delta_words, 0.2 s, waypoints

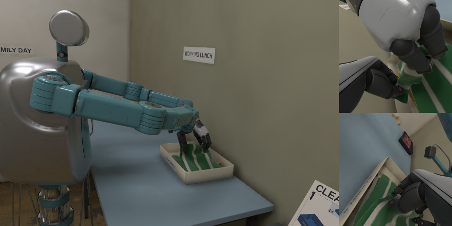R 92 458 1156, 18 98 4, -20 0 98, 0, tips 13 38 124, 19 51 125, 1 50 127. L 193 458 1197, 29 94 18, -53 0 85, 0, tips 15 -36 126, 20 -52 126, 4 -50 125. Base. Camera 551, 1 24 97, 100 -5 0

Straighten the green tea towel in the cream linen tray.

R down 1 away 1t505527488i500485493m503488493 L down 1 away 1t503468486i499521490m501510495 B500500500
